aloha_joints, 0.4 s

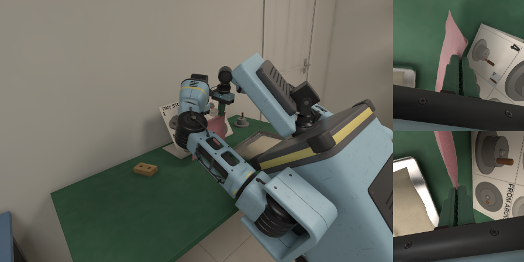R joints 146 17 -81 59 92 -103 -55, 657 -135 1010, 19 1 -98, 97 14 19, 2. L joints 152 7 -90 58 99 -100 -32, 635 55 1011, 20 3 -98, 97 12 20, 2. Torso joints 246. Base. Camera -124 643 1395, 73 -56 -40, -64 -76 -9
[2.644, 0.130, -1.568, 1.007, 1.731, -1.744, -0.558, 0.02, 2.552, 0.297, -1.418, 1.036, 1.607, -1.802, -0.956, 0.02, 0.246, 0.000, 0.000, 0.000]

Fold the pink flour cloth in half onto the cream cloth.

[2.644, 0.129, -1.568, 1.007, 1.731, -1.744, -0.557, 0.03, 2.551, 0.300, -1.417, 1.040, 1.607, -1.801, -0.955, 0.03, 0.246, -0.007, -0.026, 0.000]
